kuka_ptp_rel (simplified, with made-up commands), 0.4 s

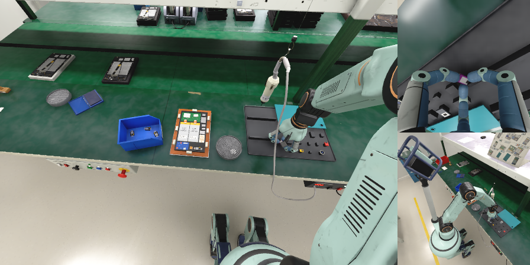R joints 14 23 112 5 33 -42, 414 -108 16, 0 0 -100, 91 42 0, 18, tips 0 -17 132, 14 8 132, -15 8 132. Torso joints 160. Base. Head 5 58. Camera 50 216 636, 53 5 -85, 9 -100 0

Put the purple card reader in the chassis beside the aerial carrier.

PTP_REL {A1 0.05, A2 -1.19, A3 -0.11, A4 -0.15, A5 1.30, A6 0.13}
GRIP(3.1)
